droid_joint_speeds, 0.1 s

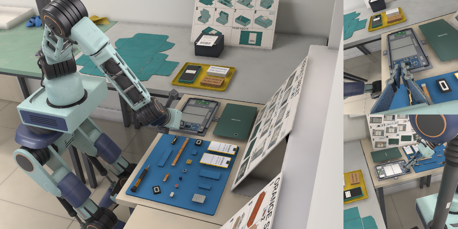R joints 41 43 28 118 38 45 -140, 433 79 816, 0 73 -68, 100 0 0, 5. Torso joints 282. Base. Camera 889 -959 1642, -35 75 -57, 93 37 -8

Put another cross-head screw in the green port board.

[-0.55, -0.49, -0.19, 0.18, -0.25, -0.39, 0.64, 0.94, -0.001, 0.000, 0.000, 0.00]
